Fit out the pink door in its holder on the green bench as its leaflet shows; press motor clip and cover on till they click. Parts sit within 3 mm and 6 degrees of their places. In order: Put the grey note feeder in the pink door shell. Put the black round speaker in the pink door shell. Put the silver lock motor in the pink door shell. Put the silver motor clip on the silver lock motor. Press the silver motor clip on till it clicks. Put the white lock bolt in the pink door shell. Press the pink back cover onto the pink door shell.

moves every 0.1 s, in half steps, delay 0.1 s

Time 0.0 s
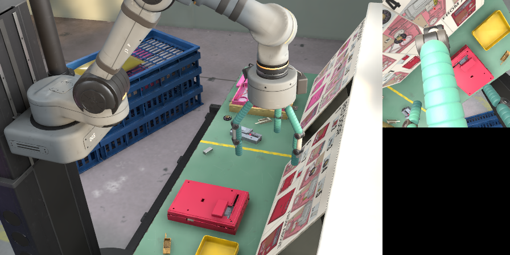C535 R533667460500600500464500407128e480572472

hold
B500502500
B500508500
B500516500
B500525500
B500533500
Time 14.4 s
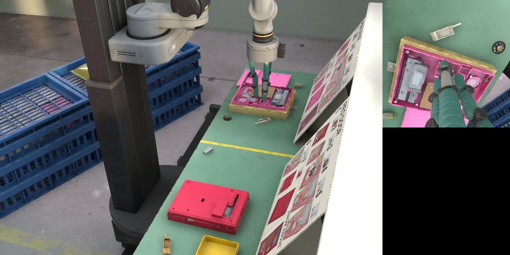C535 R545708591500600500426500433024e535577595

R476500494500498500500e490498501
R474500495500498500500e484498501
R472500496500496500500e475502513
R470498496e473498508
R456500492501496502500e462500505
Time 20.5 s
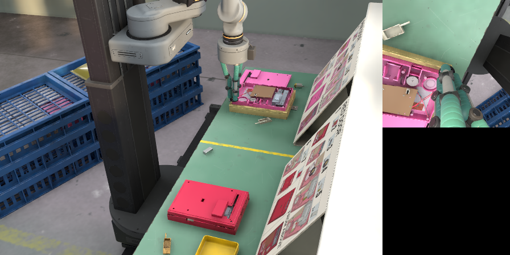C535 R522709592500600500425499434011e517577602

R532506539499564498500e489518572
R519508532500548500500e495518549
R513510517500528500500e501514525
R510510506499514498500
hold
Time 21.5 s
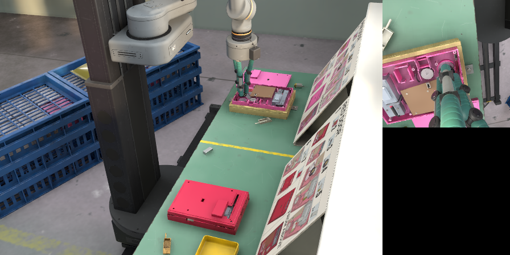C535 R530711602501600500401500485011e518580614

R501506502
R501510502
R501512502
R500512500
R500510500
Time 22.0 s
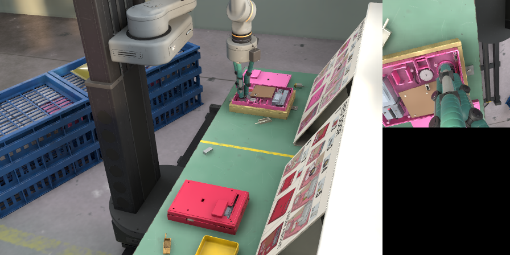C535 R530713603500600500401500485011e519582614

R500510500
R500512500
R500510500
R500506500
R500502500
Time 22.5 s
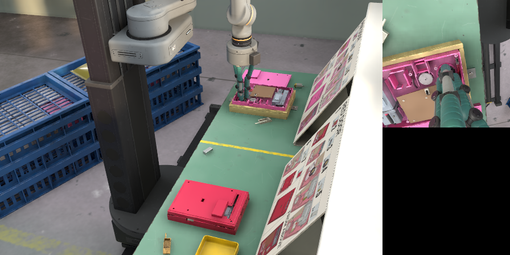C535 R530716603500600500401500485011e521585612

R500500500
hold
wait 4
R500500500502498499500
R500500500502492499500
R500498500500486500500
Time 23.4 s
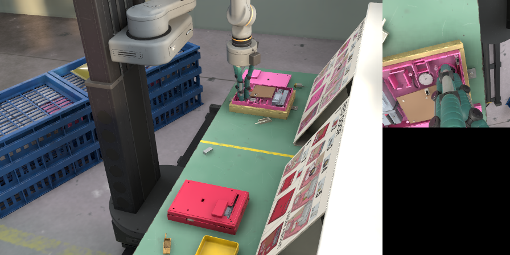C535 R530716603501600500401501484011e520585612

R500498500500476500500
R500500500500468500500
R500502500500466500500
R500500500500470500500
R500500500500478500500
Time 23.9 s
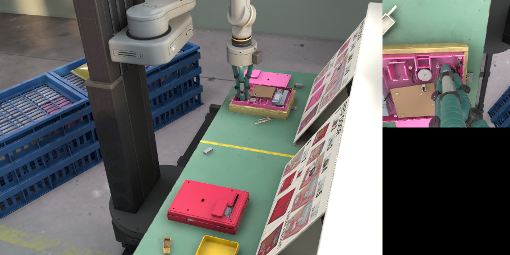C535 R530716603500600501408501462011e520585613

R500500500500486500500
hold
hold
R500500500500500500510
R500500500500500500504
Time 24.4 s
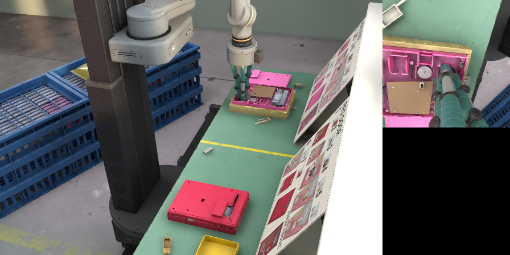C535 R530716603500600501413501451011e520585613

hold
R502490499
R502478499498500501526
R512470507498508501500
R529470515500520500500
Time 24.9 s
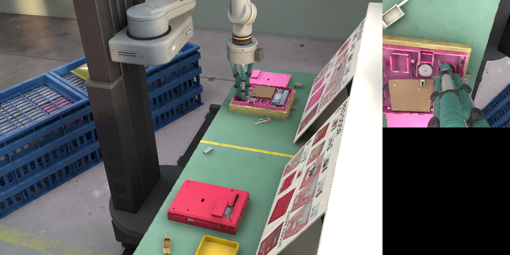C535 R530713602500600500413500451016e519583614

R555478526500536500500
R577488536500552500500
R593496548501562502500
R603498554500570500500
R607500555499574498500
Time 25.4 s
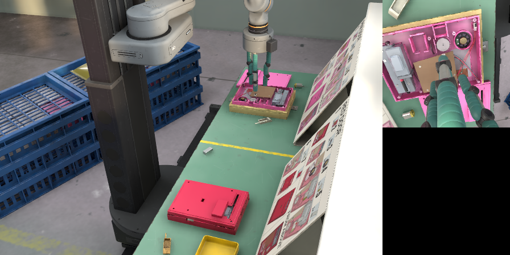C535 R547708610499600500401499487041e525582624

R607500555499574498500
R607502555501572498500
R602506552501570498500
R587516544499560498500
R570528534499546498500
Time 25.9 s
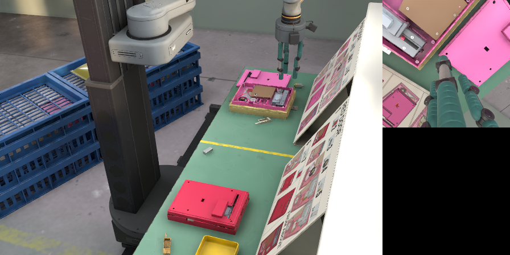C535 R575709625499600500414499552041e538591635

R543532521501530496500
R521530509501514496500
R506520500501504498500
hold
hold
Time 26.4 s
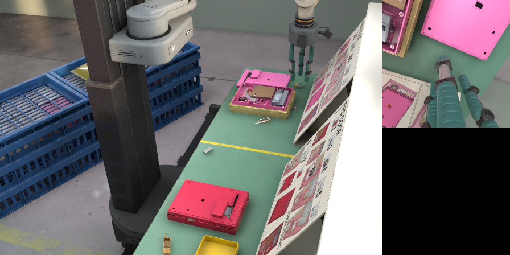C535 R586715630499600500430499571041e546600638

hold
R500500500
R501502502
R499506504
R498508507
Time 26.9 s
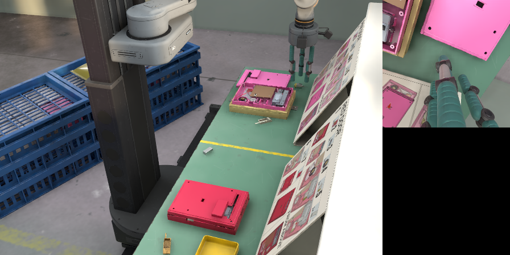C535 R586716630500600500430499571041e546600638

R497510505499500498500
R499510504
R499510502
R501512502
R500512500
